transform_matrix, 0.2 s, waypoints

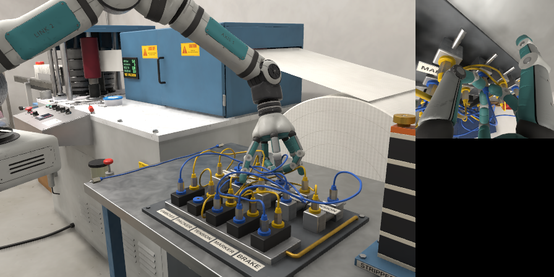R 502 -479 875, -27 -29 -92, -48 -78 39, 12, tips 0 -11 130, 89 -29 145, 10 10 131, -10 12 131, -92 -28 144. Base. Camera -289 -756 1189, 82 50 -26, 51 -86 -3
matrix: 0.832 -0.482 -0.273 0.502 -0.549 -0.782 -0.294 -0.479 -0.071 0.394 -0.916 0.875; gripper: 0.012; thumb: 0.000 -0.011 0.130; index: 0.089 -0.029 0.145; middle: 0.010 0.010 0.131; ring: -0.010 0.012 0.131; little: -0.092 -0.028 0.144
base: 0.000 0.000 0.000

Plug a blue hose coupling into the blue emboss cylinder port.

matrix: 0.830 -0.504 -0.241 0.501 -0.555 -0.791 -0.257 -0.480 -0.062 0.347 -0.936 0.876; gripper: 0.000; thumb: 0.000 -0.006 0.126; index: 0.090 -0.030 0.144; middle: 0.004 0.005 0.127; ring: -0.005 0.007 0.127; little: -0.090 -0.029 0.145
base: 0.000 -0.001 0.000
